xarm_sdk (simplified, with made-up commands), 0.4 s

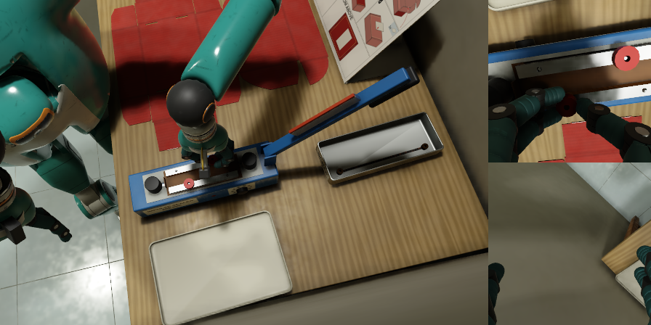R 392 -91 283, 20 -43 -88, -27 84 -48, 126, tips 0 -75 146, 12 74 147, -12 74 147. L 358 250 101, 1 0 -100, -55 -83 0, 10, tips 0 14 145, 12 -13 146, -12 -14 146. Base. Camera 643 172 829, -30 17 -94, 58 81 -5
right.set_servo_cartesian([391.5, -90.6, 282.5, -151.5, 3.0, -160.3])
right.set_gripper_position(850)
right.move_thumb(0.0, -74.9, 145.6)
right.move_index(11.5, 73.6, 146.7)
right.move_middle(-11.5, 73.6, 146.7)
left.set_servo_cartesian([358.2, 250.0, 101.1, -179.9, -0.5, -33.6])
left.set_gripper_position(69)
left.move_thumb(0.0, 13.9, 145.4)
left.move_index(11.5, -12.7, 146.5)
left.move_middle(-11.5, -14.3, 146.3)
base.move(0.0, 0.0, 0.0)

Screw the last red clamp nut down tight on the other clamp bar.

right.set_servo_cartesian([391.4, -90.9, 282.6, -151.5, 3.0, -160.3])
left.set_servo_cartesian([356.5, 251.1, 100.8, -179.4, -0.3, -83.9])
left.set_gripper_position(0)
left.move_thumb(0.0, 3.5, 141.4)
left.move_index(11.5, -3.4, 142.8)
left.move_middle(-11.5, -4.9, 143.2)
base.move(-0.1, 0.0, 0.0)
